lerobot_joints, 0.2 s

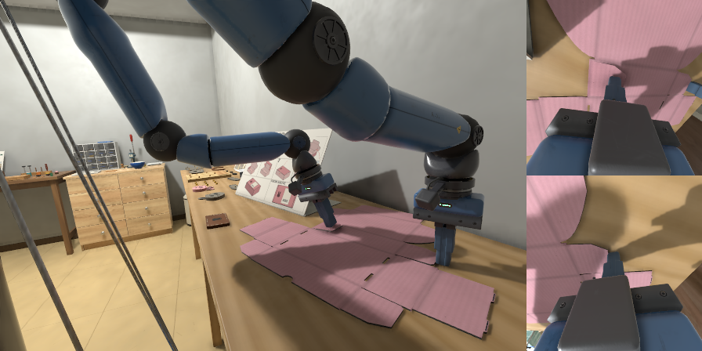R joints -1 39 38 0 -77 -20, 641 -210 14, 1 0 -100, 36 -93 1, 0. L joints -18 16 76 8 -71 35, 573 25 23, 29 -23 -93, 26 -92 31, 0. Torso joints 737. Base. Camera 178 -442 264, 41 90 -18, 90 -42 -7
{"right_j1.pos": -0.7, "right_j2.pos": 39.2, "right_j3.pos": 38.2, "right_j4.pos": -0.1, "right_j5.pos": -76.8, "right_j6.pos": -20.2, "right_grip.pos": 0, "left_j1.pos": -17.9, "left_j2.pos": 15.6, "left_j3.pos": 75.6, "left_j4.pos": 7.9, "left_j5.pos": -71.2, "left_j6.pos": 34.6, "left_grip.pos": 0, "t1.pos": 736.5, "forward.pos": 0.0, "left.pos": 0.0, "turn_left.pos": 0.0}

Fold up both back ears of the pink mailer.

{"right_j1.pos": -0.4, "right_j2.pos": 32.2, "right_j3.pos": 52.0, "right_j4.pos": 2.0, "right_j5.pos": -78.5, "right_j6.pos": -20.5, "right_grip.pos": 0, "left_j1.pos": -18.0, "left_j2.pos": 16.0, "left_j3.pos": 74.3, "left_j4.pos": 8.3, "left_j5.pos": -70.2, "left_j6.pos": 34.6, "left_grip.pos": 0, "t1.pos": 736.0, "forward.pos": 0.0, "left.pos": -0.2, "turn_left.pos": 0.0}
